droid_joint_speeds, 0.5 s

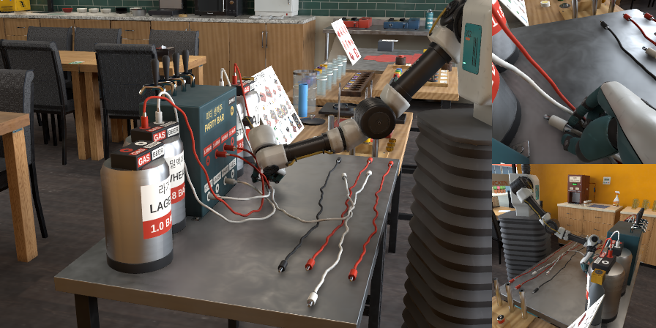R joints 37 3 39 -40 -88 165, 519 -414 16, 38 -43 -82, -84 -53 -11, 6, tips 15 32 124, 15 62 126, 6 43 74, -10 40 66, -21 39 60. Torso joints 360. Base. Camera 726 1391 630, -9 -95 -30, -100 9 0

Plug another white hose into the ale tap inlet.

[0.00, 0.00, 0.00, 0.00, 0.00, 0.00, 1.00, 0.000, 0.013, -0.002, 0.002, -0.014, -0.002, 0.000, 0.000, 0.000, 0.000, 0.000, 0.000, 0.000, 0.000, 0.000, 0.000, 0.000, 0.000, 0.000]
